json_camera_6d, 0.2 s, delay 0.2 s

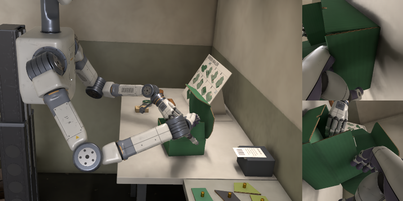R 171 134 1450, 54 54 64, -14 -70 70, 71, tips 15 3 125, 21 89 126, 4 90 125, -12 91 121, -27 92 108. L 141 115 1736, 77 59 24, -3 -34 94, 30, tips 15 -25 124, 21 -70 125, 4 -69 125, -12 -70 121, -28 -72 109. Base. Camera 745, 5 -94 -35
{"right": {"position": [0.171, 0.134, 1.450], "rotation": [-0.827, 0.470, 0.307, -0.136, -0.698, 0.703], "gripper": 0.071, "thumb": [0.015, 0.003, 0.125], "index": [0.021, 0.089, 0.126], "middle": [0.004, 0.090, 0.125], "ring": [-0.012, 0.091, 0.121], "little": [-0.027, 0.092, 0.108]}, "left": {"position": [0.141, 0.115, 1.736], "rotation": [-0.635, 0.732, 0.247, -0.027, -0.340, 0.940], "gripper": 0.030, "thumb": [0.015, -0.025, 0.124], "index": [0.021, -0.070, 0.125], "middle": [0.004, -0.069, 0.125], "ring": [-0.012, -0.070, 0.121], "little": [-0.028, -0.072, 0.109]}, "base": [0.000, 0.000, 0.000]}

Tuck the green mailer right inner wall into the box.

{"right": {"position": [0.176, 0.139, 1.489], "rotation": [-0.710, 0.579, 0.400, -0.142, -0.675, 0.724], "gripper": 0.038, "thumb": [0.015, 0.020, 0.125], "index": [0.021, 0.072, 0.126], "middle": [0.004, 0.072, 0.125], "ring": [-0.012, 0.073, 0.122], "little": [-0.028, 0.075, 0.109]}, "left": {"position": [0.141, 0.124, 1.739], "rotation": [-0.621, 0.739, 0.262, -0.025, -0.352, 0.935], "gripper": 0.030, "thumb": [0.015, -0.025, 0.124], "index": [0.021, -0.070, 0.125], "middle": [0.004, -0.070, 0.124], "ring": [-0.012, -0.070, 0.121], "little": [-0.028, -0.072, 0.109]}, "base": [0.000, 0.000, 0.000]}
